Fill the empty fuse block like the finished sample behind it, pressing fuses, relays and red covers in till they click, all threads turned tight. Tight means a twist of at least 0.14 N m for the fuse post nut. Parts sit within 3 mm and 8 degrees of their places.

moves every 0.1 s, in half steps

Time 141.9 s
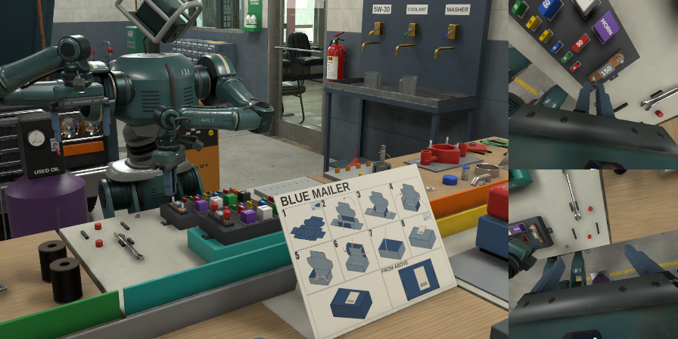C516 R394574576500600500416500446110e328548592 L444623607500600500466500406012e506575648

hold
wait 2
L502504500
L502508500
L502514500
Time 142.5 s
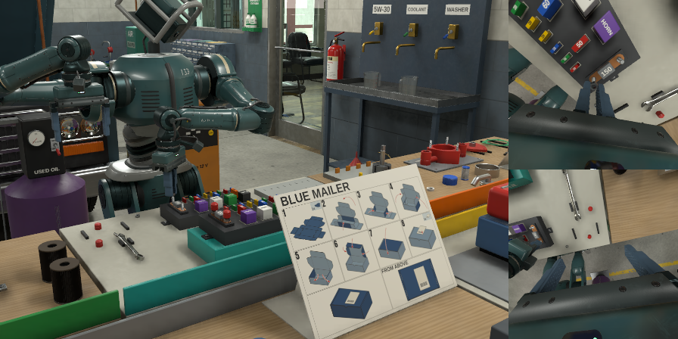C516 R394574576500600500416500446110e328548592 L444623607500600500466500406012e506575648

L500516500
L500512500
hold
hold
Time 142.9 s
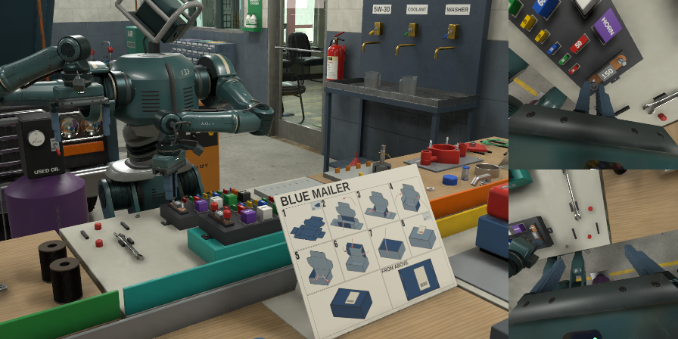C516 R394574576500600500416500446110e328548592 L444626607501600500466500406012e506577648

hold
L500506500
L500512500
L500514500
L500510500
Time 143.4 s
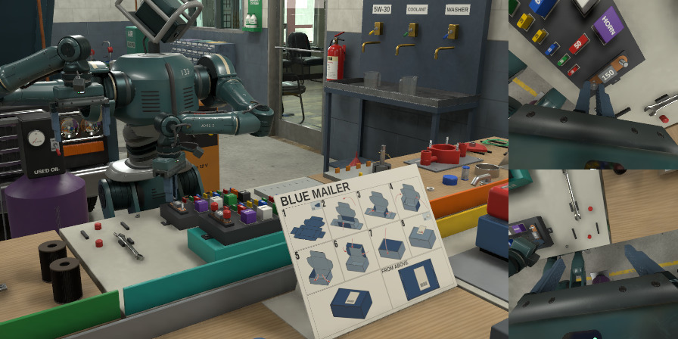C516 R394574576500600500416500446110e328548592 L444628607501600500466501406012e506578648

hold
L500502500500508500500
L500502502500548500500
L502502502500590500500e508482498
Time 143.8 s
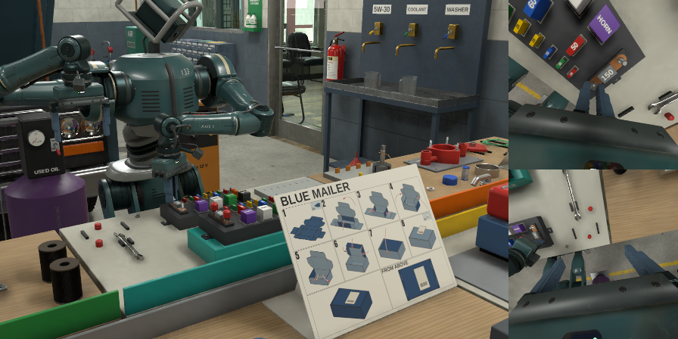C516 R394574576500600500416500446110e328548592 L444628607501600500460501408012e506577648

L503502503500610500500
L505502503500614500500
L504502501500616500500
L504502501500600500510e506482499
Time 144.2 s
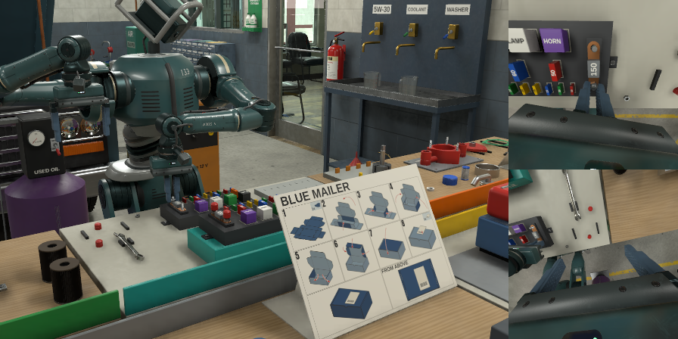C516 R394574576500600500416500446110e328548592 L445628607500600500403500475012e508574648

L502502500500522500505
L498502498500436500500
L495500497500392500500
L495502497500386500500
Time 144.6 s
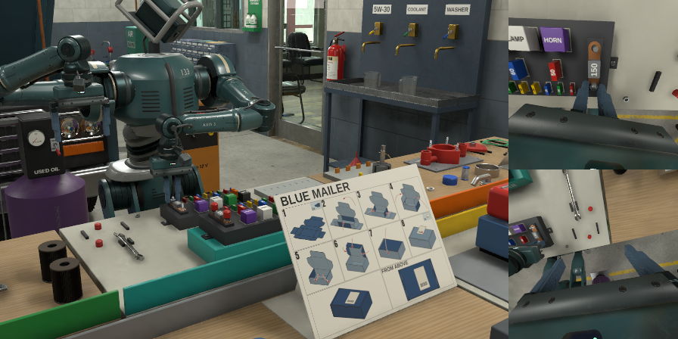C516 R394574576500600500416500446110e328548592 L445629607501600500412500453017e507575648

L497502497500384500500e494516501
L497502497500400500493
L500500498500480500500
L500500502500564500500
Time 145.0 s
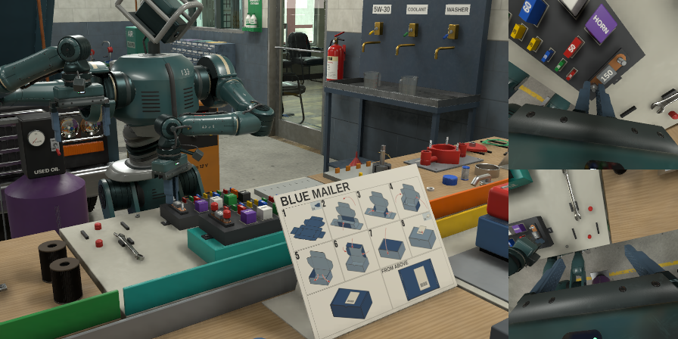C516 R394574576500600500416500446110e328548592 L445629607501600500456501410013e506577648

L500500502500606500500e508480498
L503500503500616500497
L502500502500618500500
L502500502500600500505
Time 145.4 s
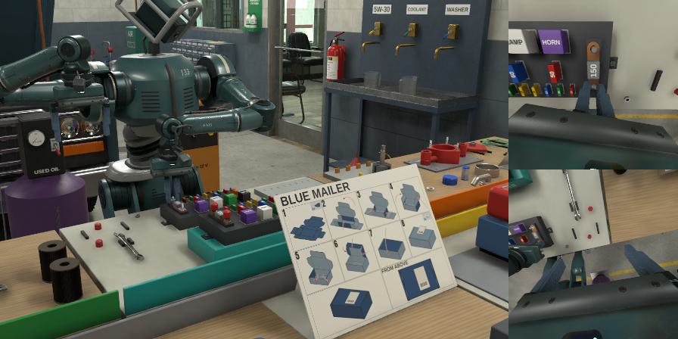C516 R394574576500600500416500446110e328548592 L445629607501600500406501465012e508574648

L500500500500520500500e502494500
L500502500500436500500
L498500498500394500500
L496500499500386500500
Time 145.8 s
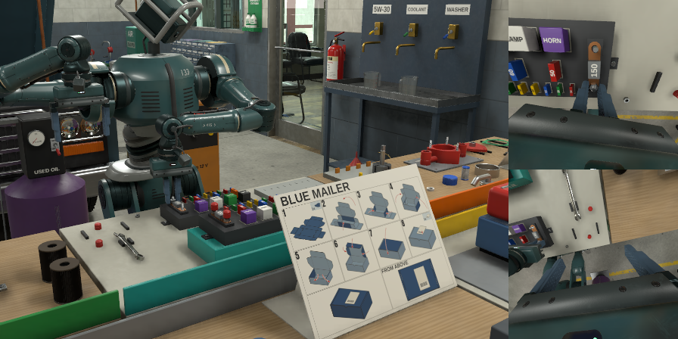C516 R394574576500600500416500446110e328548592 L445629607501600500412501453018e507575648

L495500497500384502500e494514501
L497500497500400502492
L500500498500478500500
L500500502500564500500
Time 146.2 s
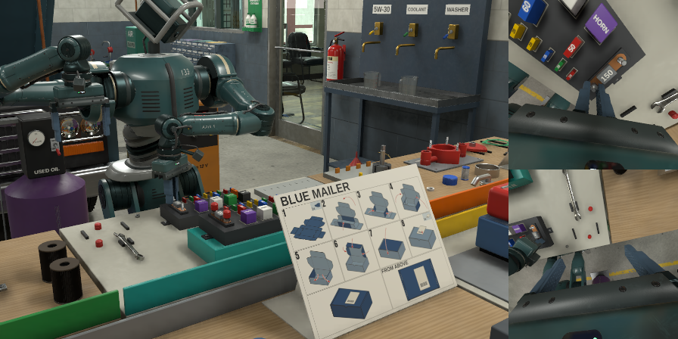C516 R394574576500600500416500446110e328548592 L445629607500600500452500412013e506577648

L502500502500608500500
L502500502500616500500e508478498
L504500501500616500500
L504500501500604500505
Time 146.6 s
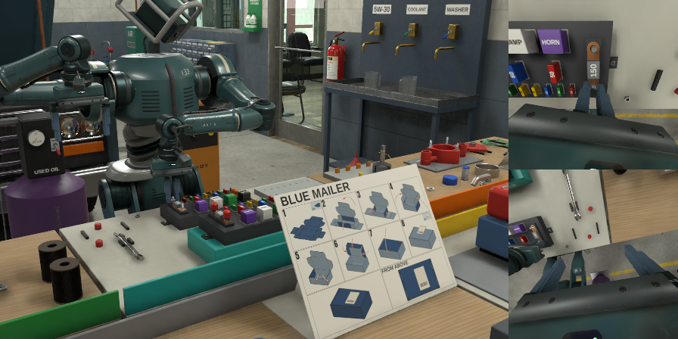C516 R394574577500600500416500446110e328548592 L445629607500600500406500466012e508573648

L502500500500552500500
L500500500500494500500
L498500500500466500500
L498500500500462500500
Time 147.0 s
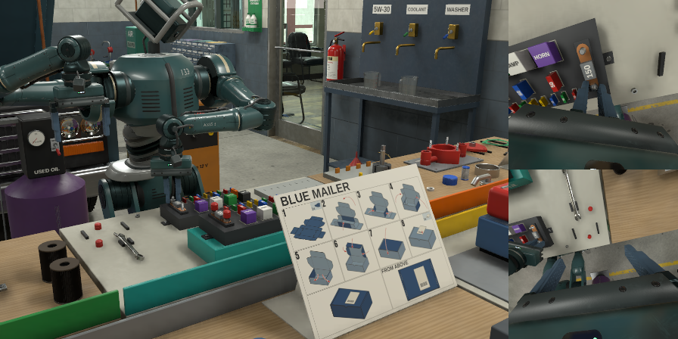C516 R394574576500600500416500446110e328548592 L445629607500600500400500491017e508573648

L498500500500462500500
L500500500500456500500
L498500498500430500500e496506499
L497500497500402500500
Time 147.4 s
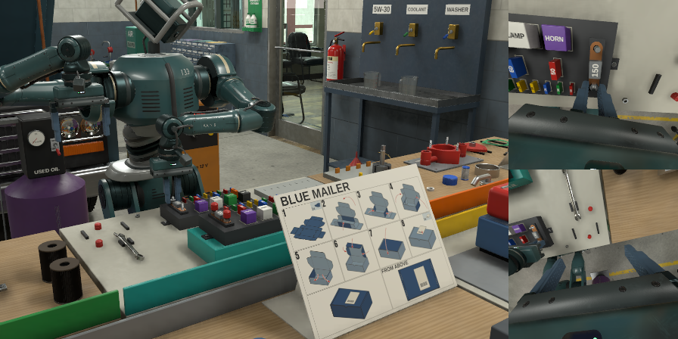C516 R394574576500600500416500446110e328548592 L445629607500600500413500451017e507575648

L497500497500388500500
L498500498500400500493
L500500498500480500500e500500500
L500500502500566500500
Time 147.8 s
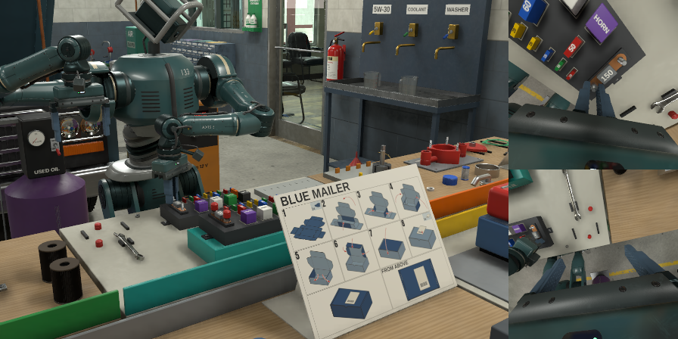C516 R394574576500600500416500446110e328548592 L444629607500600501452501412013e506577648

L502500502500608500500
L502500502500616500500e508478498
L504500501498616500497
L504500501498608500500
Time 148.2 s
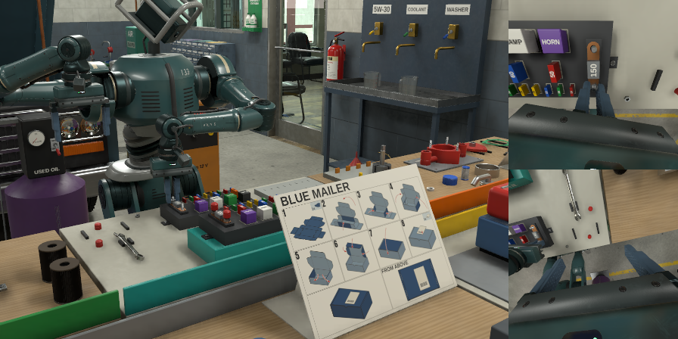C516 R394574576500600500416500446110e328548592 L445629607500600500403500476013e508573648

L502500500500568498500
hold
L500500500500504500500
hold
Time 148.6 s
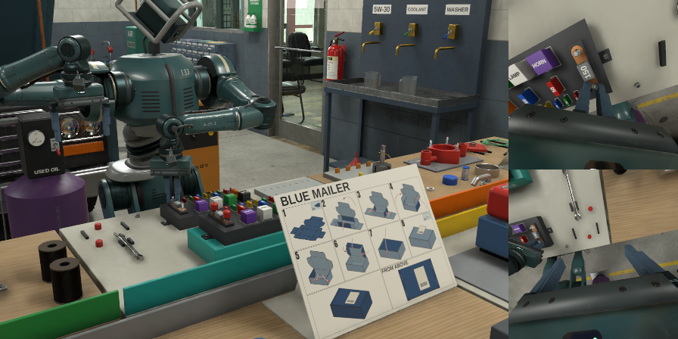C516 R394574576500600500416500446110e328548592 L445629607500600500400500506012e508572648

hold
L498500500500452500505
L496500499500404500500e494510499
L496500499500386500500
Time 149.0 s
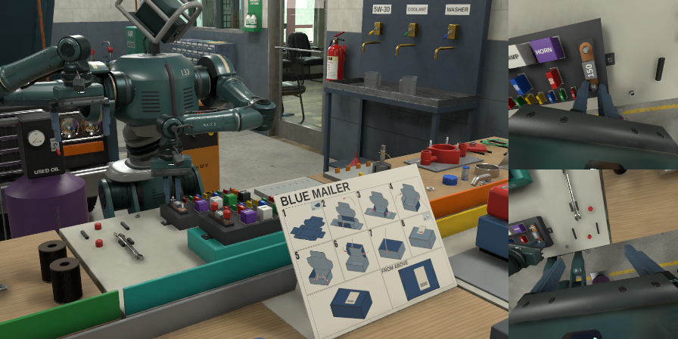C516 R394574576500600500416500446110e328548592 L445629607500600500404500472017e508574648

L498500498500384500500
L497500497500384500500e494516501
L497500497500400500493
L500500498500480500500
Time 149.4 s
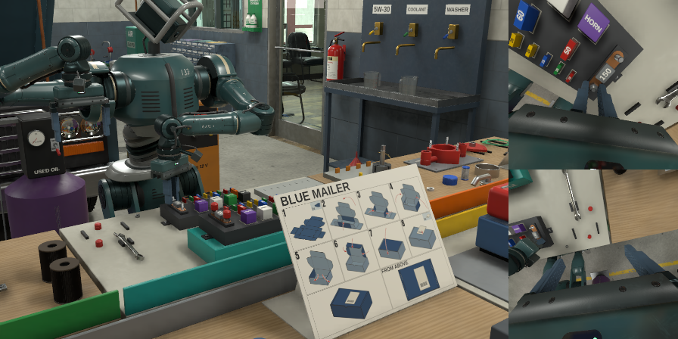C516 R394574576500600500416500446110e328548592 L445629607501600500447501415017e506577648

L502500502500564500500
L502500502500608500500
L504500501500616500500e508478498
L504500501500616500497
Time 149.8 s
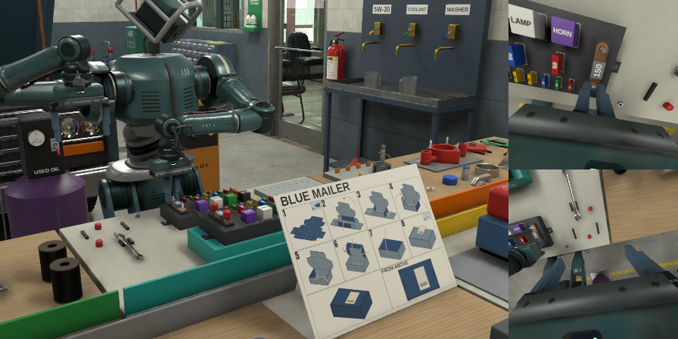C516 R394574577500600500416500446110e328548592 L445629607501600500411501455013e507574648

L504500499500600500505
L502500500500520500500
L498500498500436500500e498506500
L496500499500394500500
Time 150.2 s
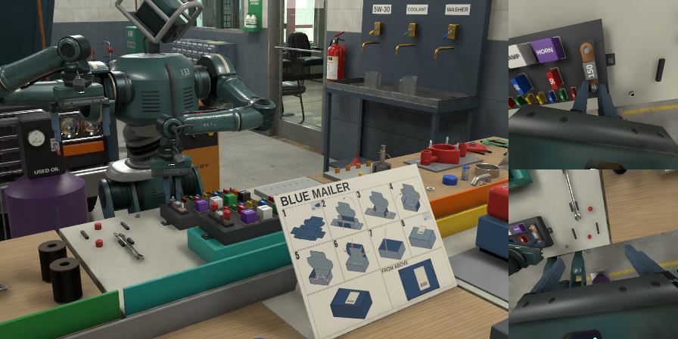C516 R394574576500600500416500446110e328548592 L445629607500600500404500473018e508573648

L496500499500384500500
L497500497500384500500
L497500497500400500492e494514501
L500500498500478500500
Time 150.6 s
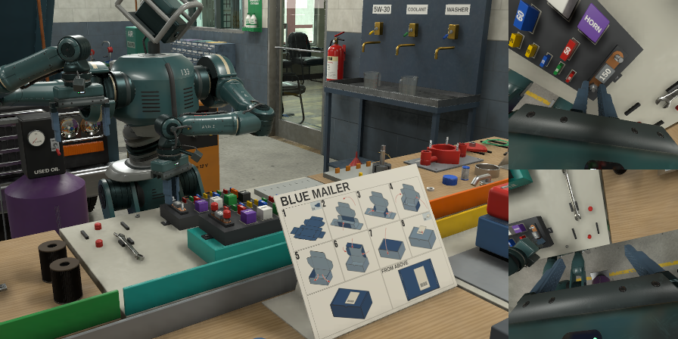C516 R394574576500600500416500446110e328548592 L444629606500600500454501411018e506577648

L501500504500564500500
L503500503500608500500e508480498
L502500502500614500500
L504500501500614500500
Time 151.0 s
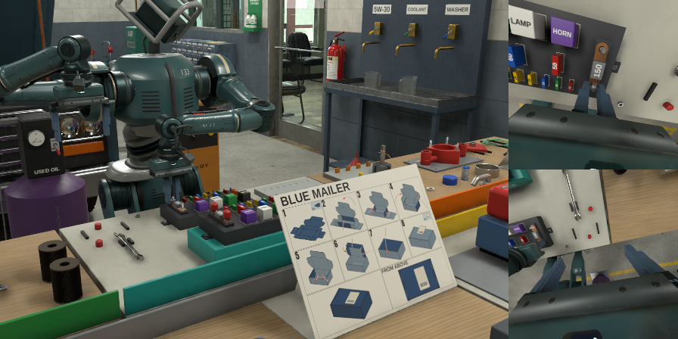C516 R394574576500600500416500446110e328548592 L445629607501600500416501446015e507574648

L504500501500600500503
L500500500500520500500e502494500
L498500498500436500500
L496500499500394500500
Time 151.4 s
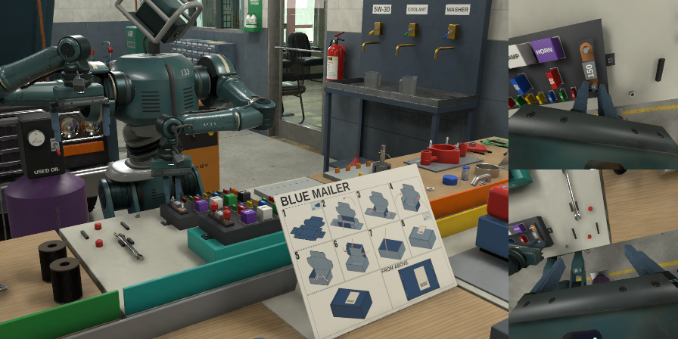C516 R394574576500600500416500446110e328548592 L445629607501600500404501473017e508573648

L496500499500384500500
L497500497500384500500e494514501
L498502498500400500493
L500500500500480500500
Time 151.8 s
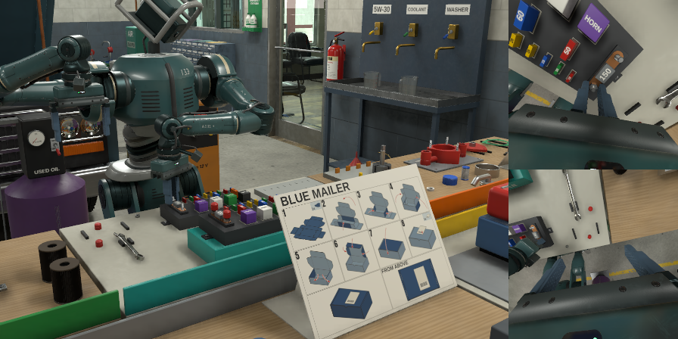C516 R394574576500600500416500446110e328548592 L444629607501600500454501411017e506577648

L500500502500564500500
L502500502500606500500
L502500502500616500500e510480500
L504500501500616500496
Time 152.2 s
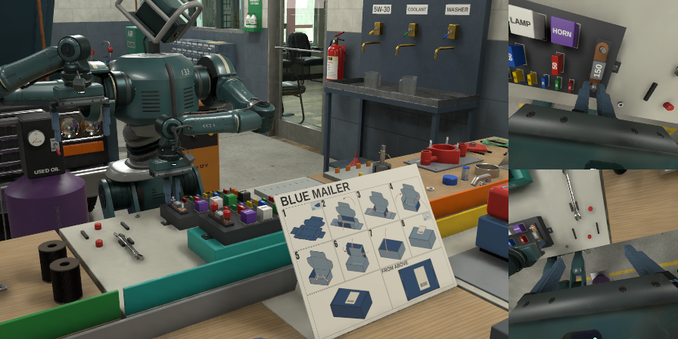C516 R394574577500600500416500446110e328548592 L445629607501600500410501456014e507574648

L504500501500600500510
L500500500500520500503
L498500498500434500500e498504500
L496500499500394500500
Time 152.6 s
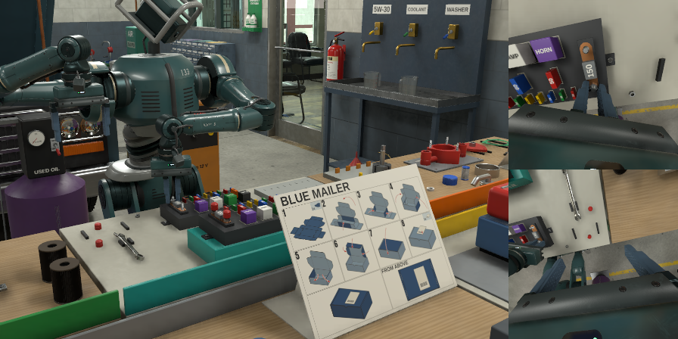C516 R394574576500600500416500446110e328548592 L445629607501600500404501472017e508573648

L498500498500386500500
L497500497500384500500
L497500497500400500493e496512501
L498500498500478500500
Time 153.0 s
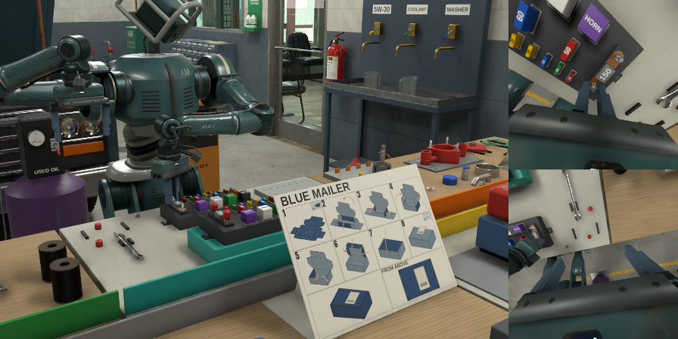C516 R394574576500600500416500446110e328548592 L445629607501600501453501412014e506577648

L500500502498564500500
L502500502498608500500
L502500502500616500496
L502500502500614500505e508476498
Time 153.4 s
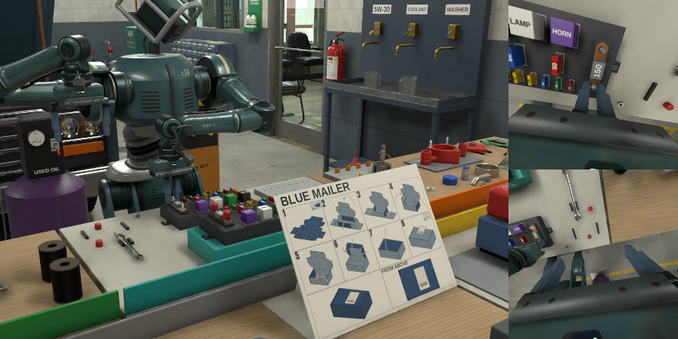C516 R394574577500600500416500446110e328548592 L445629607501600500415500447014e507574648

L504500501500606500500
L502500502500568500500
L500500500500526500500
L500500500
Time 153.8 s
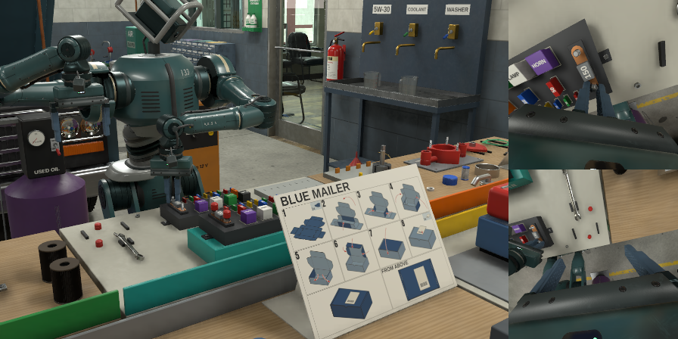C516 R394574576500600500416500446110e328548592 L445629607500600500400500506014e508571648

hold
L500500500500492500510
L498500500500452500504
L496500499500410500500
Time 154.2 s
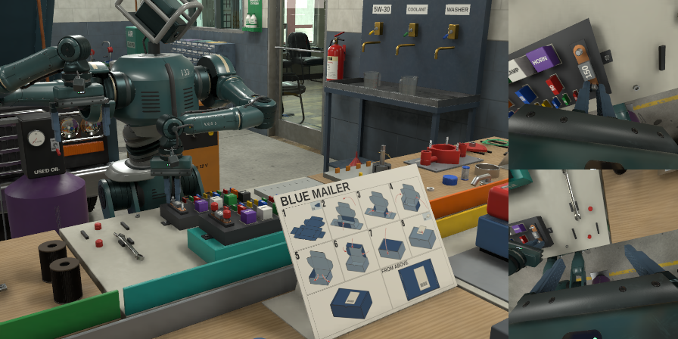C516 R394574576500600500416500446110e328548592 L445629607500600500400500491014e508572648

L496500499500390500500
L495500497500386500500
L497500497500384500500e494514501
L498500498500400502492
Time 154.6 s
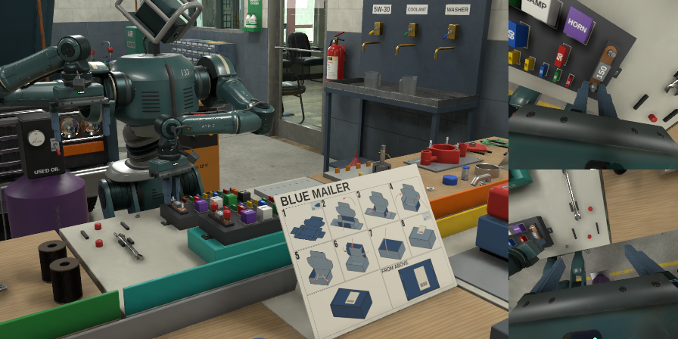C516 R394574576500600500416500446110e328548592 L445629607501600500431500428018e507576648

L500500500500478500500
L500500502500564500500
L502500502500608500500e508478498
L502500502500616500500
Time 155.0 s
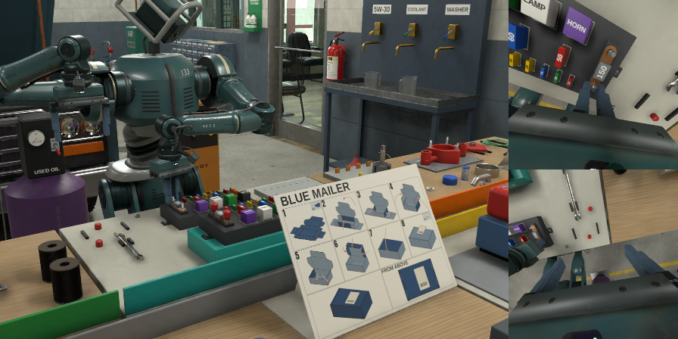C516 R394574576500600500416500446110e328548592 L445629607500600500429500429013e507575648

L504500501500616500500
L504500501500600500505
L500500500500522500500
L498500498500436500500e496506499
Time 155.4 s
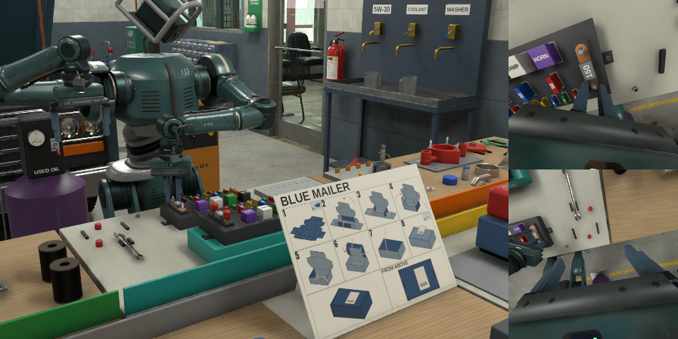C516 R394574576500600500416500446110e328548592 L445629607500600500401500490018e508573648

L496500499500392500500
L498500498500384500500
L497500497500384500500e494514501
L497500497500400500492
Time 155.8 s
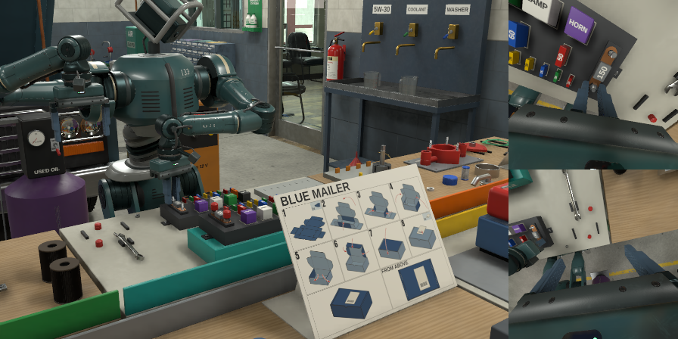C516 R394574576500600500416500446110e328548592 L445629607500600500431500427018e507576648

L500500500500480500500
L500500502500564500500
L502500502500608500500
L502500502500616500500
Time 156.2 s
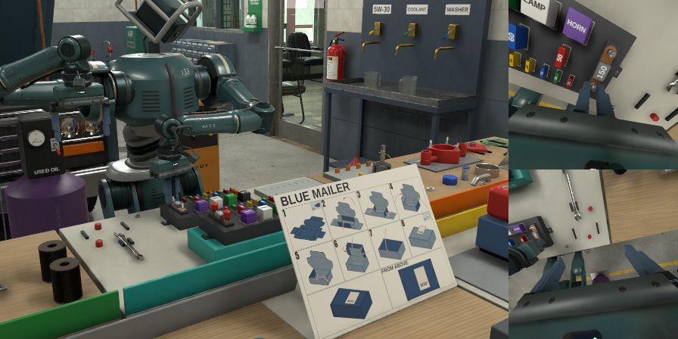C516 R394574577500600500416500446110e328548592 L445629607500600500422501437012e507575648

L504500501500616500500e508478498
L504500501500600500505
L500500500500520500500
L498498498500436500500
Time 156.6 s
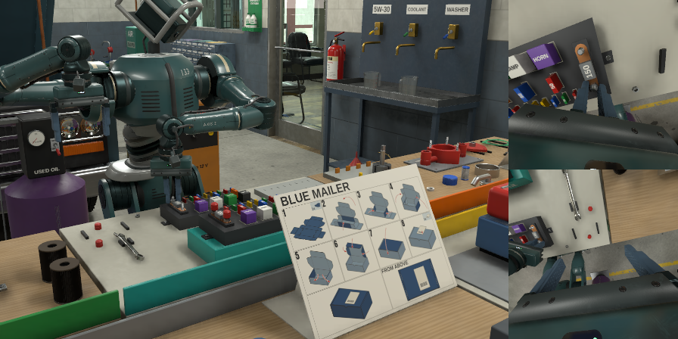C516 R394574576500600500416500446110e328548592 L445629607500600500401500490017e508572648

L496500499500394500500
L496500499500386500500e496512501
L497500497500384500500
L497500497500398500493
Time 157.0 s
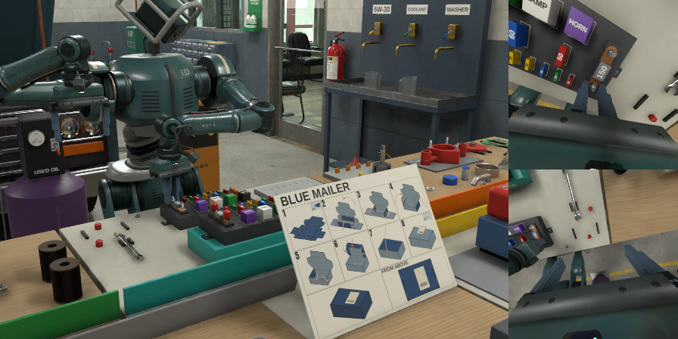C516 R394574576500600500416500446110e328548592 L445629607500600500431500427017e507575648

L500500500500480500500
L500500502500566500500
L502500502500608500500e508478498
L502500502500614500497
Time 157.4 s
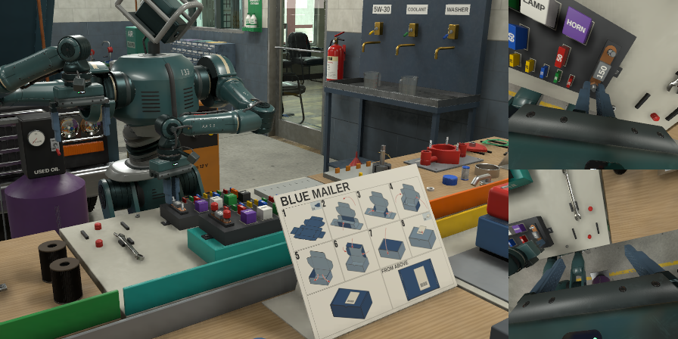C516 R394574576500600500416500446110e328548592 L445629607500600501429501430013e507575648

L504500501500616500500
L504500501500600500505
L500500500500522500500
L498500498500436500500e498506500
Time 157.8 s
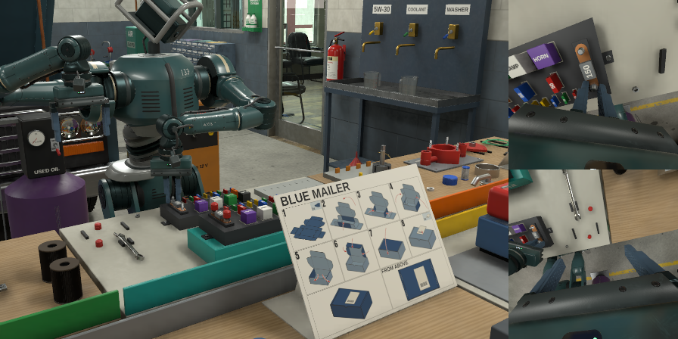C516 R394574576500600500416500446110e328548592 L445629607500600500401500490018e508573648

L496500499500392500500
L496500499500384500500
L497500497500386500500
L499500496500400500492e496510501
